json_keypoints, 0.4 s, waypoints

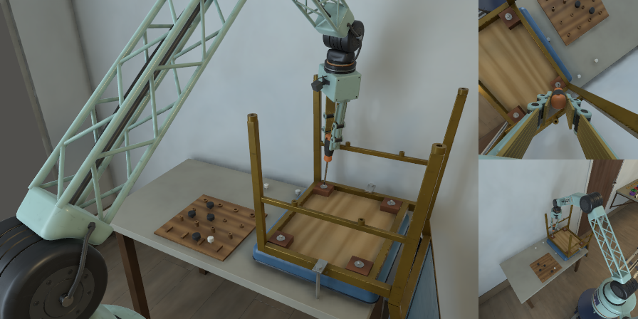R 609 -738 286, 13 -2 -99, 99 -1 13, 32. Base. Camera -447 -189 803, 87 -20 -44, -25 -97 -6
{"arm": {"points": [593.0, -736.2, 405.2, 583.1, -738.0, 282.8, 634.6, -738.3, 289.7]}, "base": [0.0, 0.0, 0.000]}

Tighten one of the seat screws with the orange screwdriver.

{"arm": {"points": [592.5, -735.6, 401.2, 598.2, -731.4, 280.9, 614.4, -743.0, 283.0]}, "base": [0.2, 0.1, 0.000]}
